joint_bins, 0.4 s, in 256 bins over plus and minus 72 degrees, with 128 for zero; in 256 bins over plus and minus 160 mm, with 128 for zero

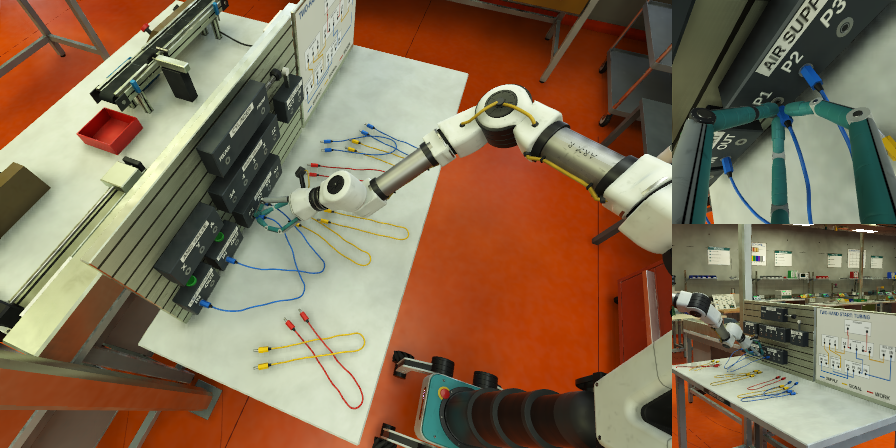R joints 78 46 -118 80 6 -22 -83, 809 -256 85, 78 14 -61, -60 -13 -79, 9, tips 0 -14 200, 10 2 197, -9 -2 196. Torso joints 476. Base. Camera 471 135 899, 14 -47 -87, -95 -32 2

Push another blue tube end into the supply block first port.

129 126 127 125 130 130 127 12 128 128 128 128 128 128 128 128 128 128 128 128 128
